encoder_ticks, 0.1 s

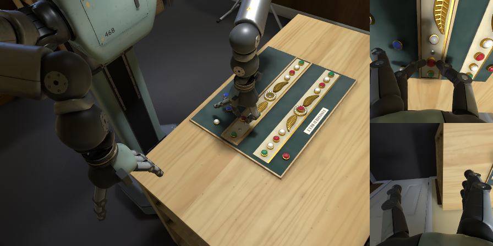R joints -39 135 40 106 -71 29 51, 511 -327 263, 0 0 -100, 0 100 0, 126, tips 0 -75 145, 23 74 147, 0 74 147, -23 74 147. L joints 98 27 -113 105 -69 1 -12, 491 119 59, 0 0 -100, 100 1 0, 19, tips 0 19 145, 23 -95 136, 0 -18 146, -23 -100 132. Torso joints 726. Base. Camera 849 -377 822, -51 36 -78, 71 69 -15
1602,3588,2507,3258,1238,2384,2632,126,0,-75,145,23,74,147,0,74,147,-23,74,147,3159,2352,758,3239,1262,2063,1906,19,0,19,145,23,-95,136,0,-18,146,-23,-100,132,726,0,0,2048

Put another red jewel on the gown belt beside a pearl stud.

1602,3588,2507,3258,1238,2384,2632,126,0,-75,145,23,74,147,0,74,147,-23,74,147,3158,2352,757,3235,1263,2062,1901,15,0,17,145,23,-99,131,0,-16,146,-23,-100,132,726,0,0,2048
